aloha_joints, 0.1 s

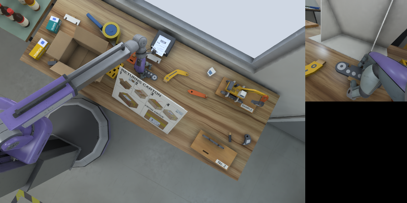R joints 24 73 325 -35 -100 170, 641 -420 3, 0 -47 -88, -100 3 -2, 24, tips 16 19 106, 16 78 105, 6 37 86, -8 31 78, -18 32 70. Torso joints 694. Base. Camera 356 -583 1416, 10 4 -99, 44 -90 1
[0.424, 1.271, 0.325, -0.614, -1.741, 2.964, 0.25, 0.016, 0.019, 0.106, 0.016, 0.078, 0.105, 0.006, 0.037, 0.086, -0.008, 0.031, 0.078, -0.018, 0.032, 0.070, 0.694, 0.000, 0.000, 0.000]

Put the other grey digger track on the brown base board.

[0.425, 1.269, 0.326, -0.614, -1.739, 2.964, 0.21, 0.017, 0.022, 0.105, 0.017, 0.075, 0.106, 0.006, 0.037, 0.087, -0.008, 0.032, 0.078, -0.018, 0.032, 0.071, 0.694, 0.000, 0.000, 0.000]
